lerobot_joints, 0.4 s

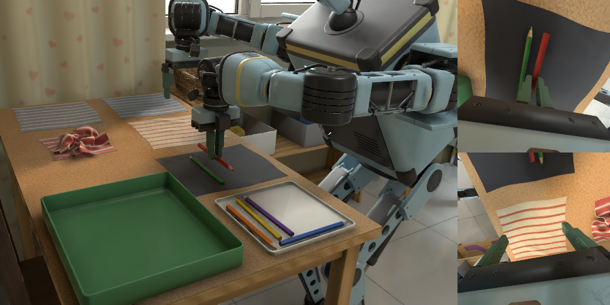R joints 139 59 -89 119 103 -97 -29, 451 -270 144, 1 0 -100, 100 0 1, 110. L joints 128 5 -94 88 93 -87 -7, 482 -51 46, -1 1 -100, -100 1 1, 11. Torso joints 281. Base. Camera 1028 847 506, -50 -77 -40, -85 53 5
{"right_j1.pos": 139.1, "right_j2.pos": 59.0, "right_j3.pos": -89.4, "right_j4.pos": 118.9, "right_j5.pos": 102.5, "right_j6.pos": -97.3, "right_j7.pos": -29.0, "right_grip.pos": 100, "left_j1.pos": 127.6, "left_j2.pos": 4.5, "left_j3.pos": -93.6, "left_j4.pos": 88.2, "left_j5.pos": 93.1, "left_j6.pos": -87.4, "left_j7.pos": -7.4, "left_grip.pos": 10, "t1.pos": 280.8, "forward.pos": 0.0, "left.pos": 0.0, "turn_left.pos": 0.0}

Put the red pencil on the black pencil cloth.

{"right_j1.pos": 139.1, "right_j2.pos": 59.0, "right_j3.pos": -89.4, "right_j4.pos": 118.9, "right_j5.pos": 102.5, "right_j6.pos": -97.2, "right_j7.pos": -29.0, "right_grip.pos": 100, "left_j1.pos": 126.2, "left_j2.pos": 3.5, "left_j3.pos": -94.4, "left_j4.pos": 87.0, "left_j5.pos": 91.6, "left_j6.pos": -86.3, "left_j7.pos": -7.5, "left_grip.pos": 8, "t1.pos": 280.8, "forward.pos": 0.0, "left.pos": 0.0, "turn_left.pos": 0.0}
